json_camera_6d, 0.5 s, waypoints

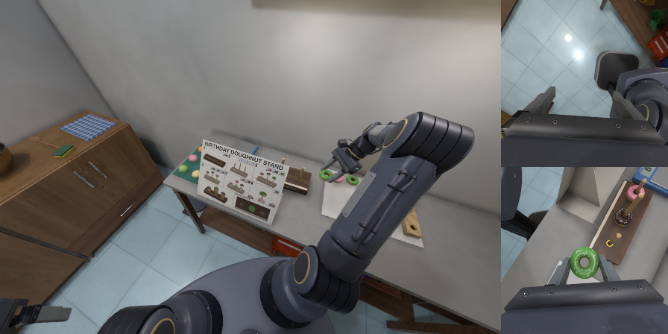R 327 31 710, -49 63 60, -17 -74 64, 53. L -432 306 322, 0 66 75, 96 -20 17, 110. Base. Camera 1530, 0 -66 -75
{"right": {"position": [0.327, 0.031, 0.710], "rotation": [-0.854, -0.214, -0.475, -0.172, -0.745, 0.645], "gripper": 0.053}, "left": {"position": [-0.432, 0.306, 0.322], "rotation": [-0.264, -0.727, 0.634, 0.965, -0.198, 0.175], "gripper": 0.110}, "base": [0.000, 0.000, 0.000]}

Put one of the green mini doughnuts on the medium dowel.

{"right": {"position": [0.255, -0.018, 0.769], "rotation": [-0.858, -0.410, -0.309, 0.124, -0.750, 0.650], "gripper": 0.052}, "left": {"position": [-0.432, 0.306, 0.322], "rotation": [-0.264, -0.727, 0.634, 0.965, -0.199, 0.174], "gripper": 0.110}, "base": [0.000, 0.000, 0.000]}
